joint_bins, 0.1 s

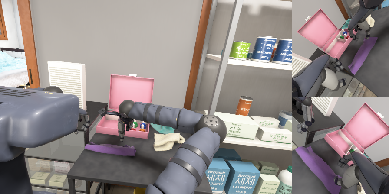R joints 128 44 -114 111 83 -65 64, 544 -159 87, 0 0 -100, 100 9 0, 34, tips 15 22 125, 23 71 126, 6 71 126, -10 40 66, -21 39 60. L joints 116 33 -95 101 91 -65 39, 536 37 118, 0 0 -100, -83 55 0, 28, tips 15 -27 124, 23 -70 126, 6 -69 125, -10 -40 66, -21 -39 59. Torso joints 452. Base. Camera -154 -187 545, 94 -10 -33, -7 -99 9

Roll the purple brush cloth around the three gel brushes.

126 133 129 126 132 132 112 78 127 125 129 128 131 129 128 130 129 128 128 128 128 128 128 125 120 127 119 126 129 131 84 128 128 128 128 128 128 128 128 128 128 128 128 128 128 128 128 128 128 128
